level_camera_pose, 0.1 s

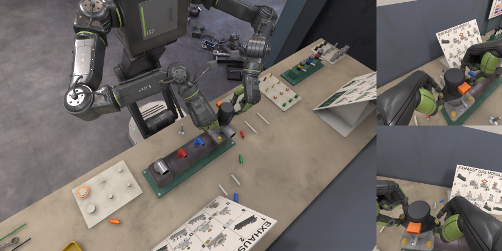R 128 608 396, 40 90 18, 39 1 -92, 10, tips 15 29 124, 15 64 125, 7 43 73, -10 41 64, -22 40 59. L 209 610 456, -40 91 -15, -38 -1 92, 4, tips 15 -34 124, 16 -63 125, 6 -45 65, -10 -41 58, -21 -41 52. Base. Camera 821, 5 85 53, 100 -6 0
R532652349540590518539501408010t500500500i500500500m500500500r500500500l500500500 L552652364460591485462499592004t500500500i500500500m500500500r500500500l500500500 B500500500

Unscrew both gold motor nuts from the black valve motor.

R532652349543590506513501401004t500504500i500495500m499500501r500500502l501499500 L553652364457590495487499599003t500499499i500501500m500501509r500501508l500502506
